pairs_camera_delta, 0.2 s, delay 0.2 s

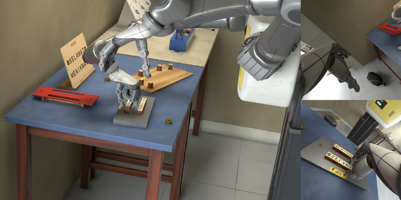R -82 19 1893, -4 92 39, 98 10 -15, 12, tips 15 30 134, 17 69 136, 7 49 68, -12 47 60. L -65 -86 1397, -8 91 40, 98 16 -16, 104, tips 9 10 133, 25 -112 135, 6 -113 135, -11 -113 131. Base. Camera 815, 9 -91 -40

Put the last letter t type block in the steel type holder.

R: position x=+1 y=-12 z=-5 grip=-1 thumb thumb_x=+0 thumb_y=+0 thumb_z=+0 index index_x=-1 index_y=+2 index_z=+0 middle middle_x=+0 middle_y=-2 middle_z=+9 ring ring_x=+1 ring_y=-2 ring_z=+9 | L: position x=+0 y=+0 z=+0 | base forward=+0 left=+0 turn_left=+0.0
